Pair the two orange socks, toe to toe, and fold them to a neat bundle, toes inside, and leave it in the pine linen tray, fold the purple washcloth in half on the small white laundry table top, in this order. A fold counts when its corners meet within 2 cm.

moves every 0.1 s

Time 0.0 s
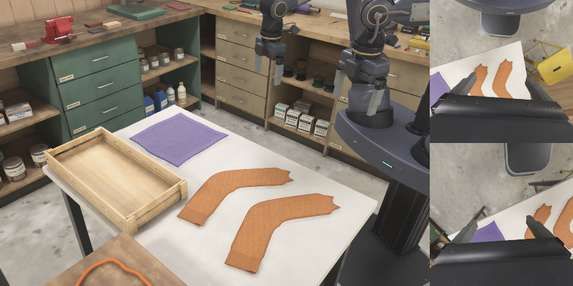C534 R545622527500600500545500411110e612539559 L590607451500600500545500411110e664537427

R501499500 L501499500
B500499503
B501495509
B502489518
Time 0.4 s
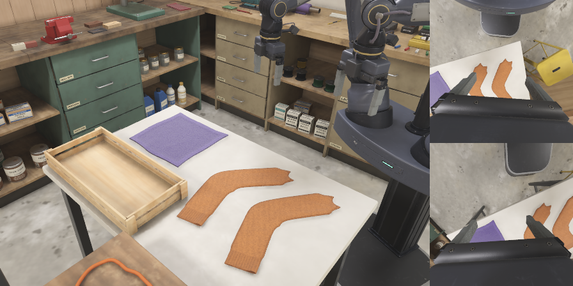C534 R544622526500600500546500411110e611539559 L590607450500600500546500411110e664537428

B503483528
B503478537
B504473545
B505468553
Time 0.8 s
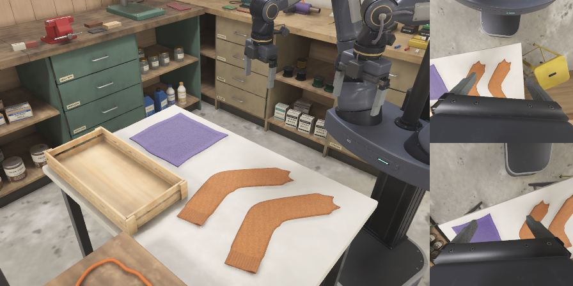C534 R535622519500600500556500417110e599539560 L591607449500600500556500417110e666537435

B507464560
B508460567
B509458571
L502500500 B509455578
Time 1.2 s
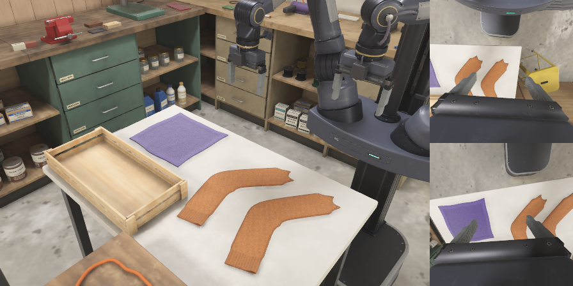C534 R523622505500600500572500431110e578539558 L591607448500600500572500431110e668537448

B509454578
B510452582
B510451583
B510451584
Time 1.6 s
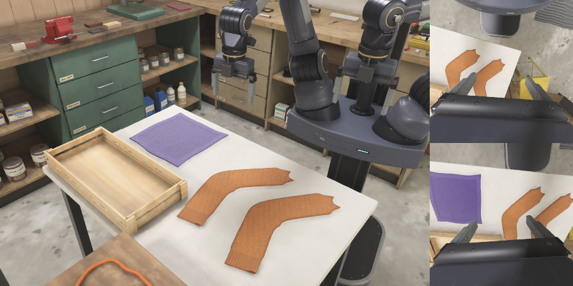C534 R513622485500600500587500450110e554539550 L593607446500600500587500450110e668537465

B510452582
B510453579
B509455575
B508458571
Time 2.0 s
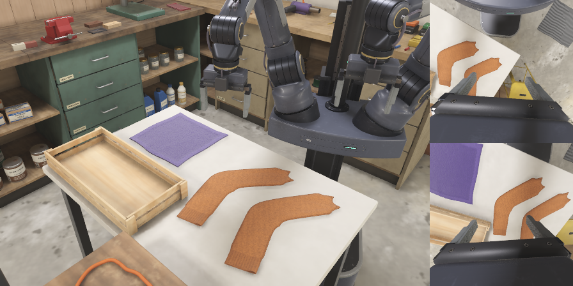C534 R507622464500600500596500471110e532539537 L594607445500600500596500472110e662537481

B508461567
B507465560
B506469553
L502499501 B505473546
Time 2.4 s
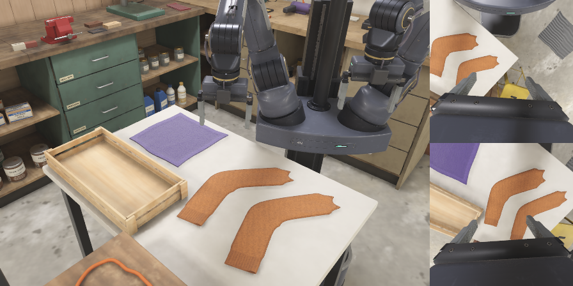C534 R507622447500600500599500489110e518539523 L595607444500600500599500489110e656537492

B503478537
B502483528
B502489520
B501495510
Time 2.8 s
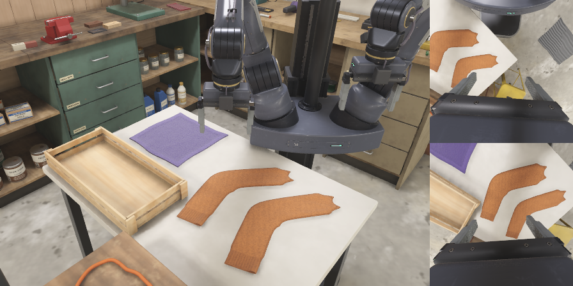C534 R507622441500600500600500496110e512539515 L596607444500600500600500497110e652537497

hold
hold
hold
hold
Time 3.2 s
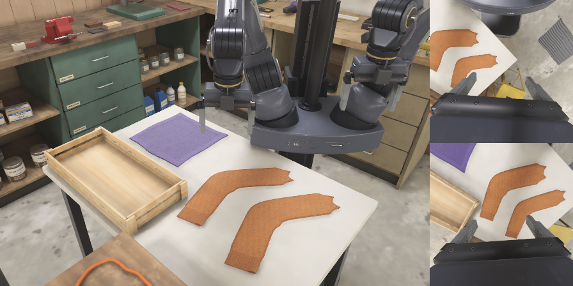C534 R508622441500600500600500496110e511539515 L596607444500600500600500497110e652537498

hold
hold
R497505498500495500494 L495508505500499500494
R493512494500490500486 L489517508500499500486
R490516491500487500500 L484522510500499500500
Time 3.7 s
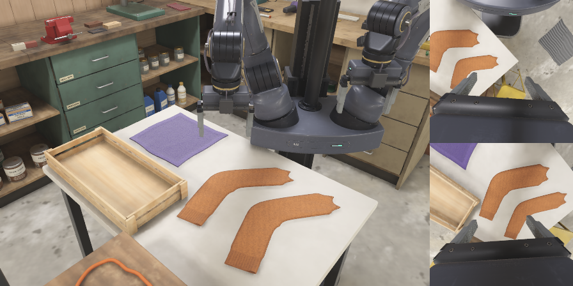C534 R506625439500600500600500504110e511539512 L594610446500600501600500498100e651537497

R489517491500485500478 L483524511500498500488
R488518490499484500500 L482525512
R487519490499484500491 L481527512499498501491
R487519489500483500500 L480528513
